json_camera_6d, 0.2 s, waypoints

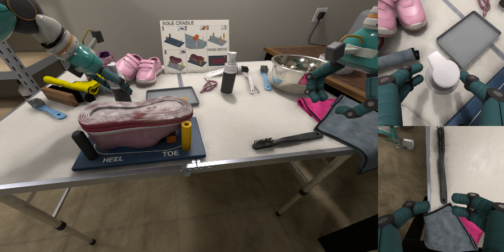R 308 -42 325, 0 75 66, -22 -64 73, 33, tips 0 -26 130, 12 24 131, -12 25 131. L -219 -125 455, 32 31 89, 84 35 -42, 63, tips 0 41 145, 12 -39 147, -12 -39 146. Base. Head -6 41. Camera 294, 0 -75 -66
{"right": {"position": [0.308, -0.042, 0.325], "rotation": [-0.976, 0.141, -0.166, -0.218, -0.644, 0.733], "gripper": 0.033, "thumb": [0.000, -0.026, 0.130], "index": [0.012, 0.024, 0.131], "middle": [-0.012, 0.025, 0.131]}, "left": {"position": [-0.219, -0.125, 0.455], "rotation": [0.445, -0.884, 0.145, 0.835, 0.351, -0.424], "gripper": 0.063, "thumb": [0.000, 0.041, 0.145], "index": [0.012, -0.039, 0.147], "middle": [-0.012, -0.039, 0.146]}, "base": [0.000, 0.000, 0.000], "head": [-0.104, 0.721]}

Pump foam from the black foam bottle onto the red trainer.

{"right": {"position": [0.308, -0.042, 0.325], "rotation": [-0.976, 0.141, -0.166, -0.218, -0.644, 0.733], "gripper": 0.033, "thumb": [0.000, -0.026, 0.129], "index": [0.012, 0.025, 0.131], "middle": [-0.012, 0.025, 0.130]}, "left": {"position": [-0.220, -0.124, 0.452], "rotation": [0.445, -0.884, 0.145, 0.835, 0.351, -0.423], "gripper": 0.064, "thumb": [0.000, 0.041, 0.145], "index": [0.012, -0.039, 0.146], "middle": [-0.012, -0.040, 0.146]}, "base": [0.000, 0.000, 0.000], "head": [-0.104, 0.720]}
